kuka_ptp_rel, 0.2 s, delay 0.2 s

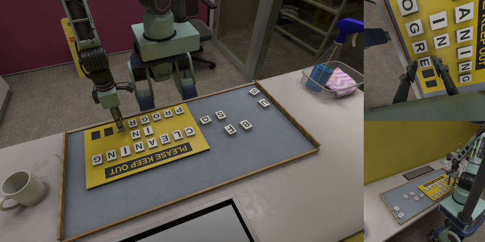R joints 71 42 33 124 -51 28 -88, 315 -265 811, 0 0 -100, 100 1 0, 49. Torso joints 368. Base. Camera 904 -190 1400, -64 20 -74, 33 94 -4

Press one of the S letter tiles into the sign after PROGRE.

PTP_REL {A1 -4.45, A2 -2.87, A3 0.54, A4 3.40, A5 0.94, A6 -1.13, A7 5.26}
